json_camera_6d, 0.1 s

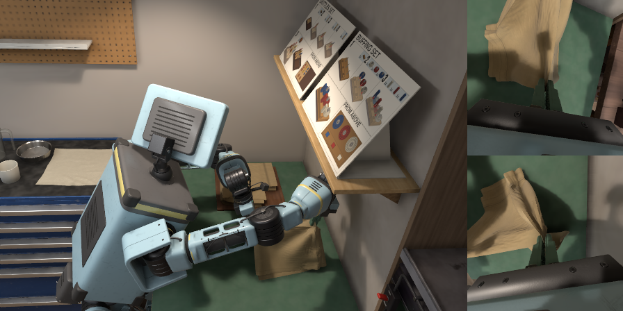R 301 251 1534, -17 78 61, 98 5 21, 4. L 80 256 1497, 34 83 45, 7 45 -89, 5. Base. Camera 1241, 4 -83 -56
{"right": {"position": [0.301, 0.251, 1.534], "rotation": [-0.131, -0.630, 0.766, 0.976, 0.053, 0.211], "gripper": 0.004}, "left": {"position": [0.080, 0.256, 1.497], "rotation": [0.936, -0.338, -0.095, 0.072, 0.452, -0.889], "gripper": 0.005}, "base": [0.000, 0.000, 0.000]}

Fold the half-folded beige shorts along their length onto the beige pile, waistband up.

{"right": {"position": [0.302, 0.225, 1.526], "rotation": [-0.085, -0.650, 0.755, 0.979, 0.084, 0.183], "gripper": 0.002}, "left": {"position": [0.079, 0.226, 1.499], "rotation": [0.938, -0.316, -0.138, 0.028, 0.468, -0.883], "gripper": 0.007}, "base": [0.000, 0.000, 0.000]}
